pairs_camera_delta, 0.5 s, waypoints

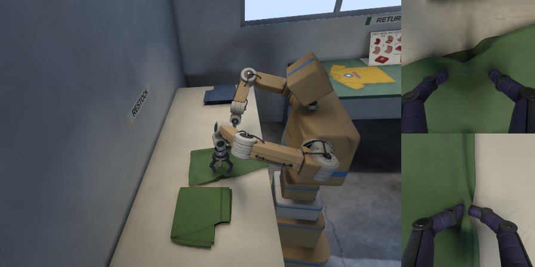R 133 91 1411, -32 77 56, 1 -59 81, 0, tips 0 -11 144, 0 6 143. L 122 212 1232, 12 77 63, -99 3 14, 60, tips 0 39 146, 0 -38 147. Base. Camera 1790, -11 -77 -63

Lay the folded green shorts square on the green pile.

R: position x=+0 y=+0 z=+0 rotation rx=+0.1 ry=+0.2 rz=+0.5 grip=-1 thumb thumb_x=+0 thumb_y=+26 thumb_z=-16 index index_x=+0 index_y=-33 index_z=-23 | L: position x=+2 y=+14 z=+12 rotation rx=-0.6 ry=-3.8 rz=-3.1 thumb thumb_x=+0 thumb_y=+0 thumb_z=+0 index index_x=+0 index_y=+0 index_z=+0 | base forward=+0 left=+0 turn_left=+0.1
